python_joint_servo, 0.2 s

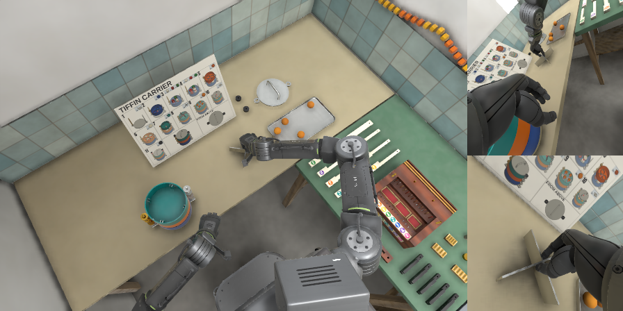R joints 65 49 -97 89 33 -45 72, 577 -252 834, 0 0 -100, 100 -6 0, 0, tips 13 28 104, 15 45 106, 5 37 56, -9 35 49, -18 34 45. L joints 35 39 -63 135 31 -76 33, 363 31 931, 0 0 -100, -70 71 0, 24, tips 13 -21 104, 17 -57 105, 4 -58 105, -10 -58 102, -23 -60 92. Torso joints 781. Base. Camera 185 76 2026, 31 -21 -93, -57 -82 0
right.servo_j([1.139, 0.848, -1.691, 1.546, 0.579, -0.792, 1.261])
right.gripper.move(0.000)
right.move_thumb(0.013, 0.028, 0.104)
right.move_index(0.015, 0.045, 0.106)
right.move_middle(0.005, 0.037, 0.056)
right.move_ring(-0.009, 0.035, 0.049)
right.move_little(-0.018, 0.034, 0.045)
left.servo_j([0.603, 0.683, -1.107, 2.350, 0.533, -1.326, 0.574])
left.gripper.move(0.024)
left.move_thumb(0.013, -0.021, 0.104)
left.move_index(0.017, -0.057, 0.105)
left.move_middle(0.004, -0.058, 0.105)
left.move_ring(-0.010, -0.058, 0.102)
left.move_little(-0.023, -0.060, 0.092)
torso.move(0.781)
base.move(0.000, 0.000, 0.000)

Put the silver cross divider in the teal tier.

right.servo_j([1.140, 0.848, -1.691, 1.546, 0.580, -0.793, 1.261])
right.move_thumb(0.013, 0.037, 0.102)
right.move_index(0.016, 0.037, 0.103)
right.move_little(-0.016, 0.031, 0.047)
left.move_little(-0.023, -0.059, 0.092)
